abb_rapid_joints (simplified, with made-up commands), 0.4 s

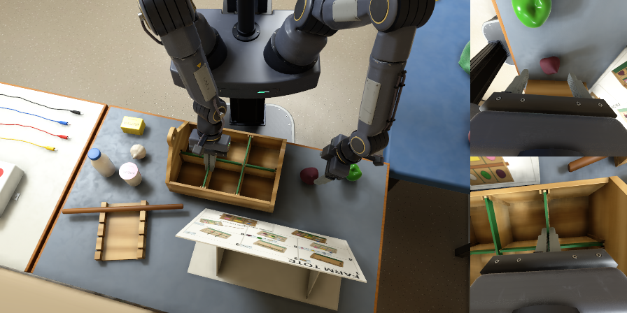R joints -31 54 -13 126 -116 20 146, 401 -95 859, 34 -6 -94, -18 -98 0, 3. L joints 4 41 -18 109 17 37 46, 405 235 883, -8 -33 -94, 97 -23 -1, 81. Torso joints 590. Base. Camera 860 35 1892, -43 -5 -90, -5 100 -3
T_ROB_R: MoveAbsJ [-30.6,54.1,-13.4,125.6,-116.0,20.4,146.2], v10, fine, tool0;
T_ROB_R: g_MoveTo 3.1;
T_ROB_L: MoveAbsJ [3.6,41.5,-18.4,108.6,16.9,37.0,45.6], v10, fine, tool0;
T_ROB_L: g_MoveTo 81.0;
Set_torso [589.6];
Set_base [0.0,0.0,0.0];

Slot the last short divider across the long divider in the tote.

T_ROB_R: MoveAbsJ [-30.6,54.2,-13.4,125.6,-115.9,20.3,146.2], v10, fine, tool0;
T_ROB_R: g_MoveTo 24.1;
Set_base [-0.3,0.0,0.0];
